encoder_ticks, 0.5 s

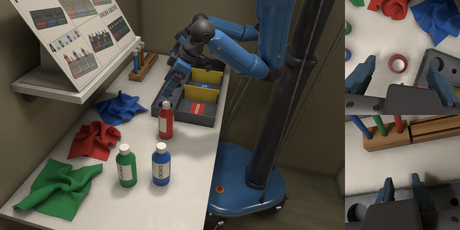R joints -17 -15 120 -11 -70 18, 459 -141 138, 60 0 -80, 0 -100 0, 34. L joints 30 -18 144 9 -100 -17, 358 336 234, 46 8 -88, 17 -99 0, 94. Torso joints 767. Base. Camera 164 1080 704, 18 -77 -62, -97 -25 3
1855,1877,3414,1926,1252,2248,34,2392,1845,3685,2156,915,1858,94,767,0,0,2048

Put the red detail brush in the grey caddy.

1903,1956,3220,1879,1558,2262,34,2392,1845,3685,2156,915,1858,94,767,0,0,2048
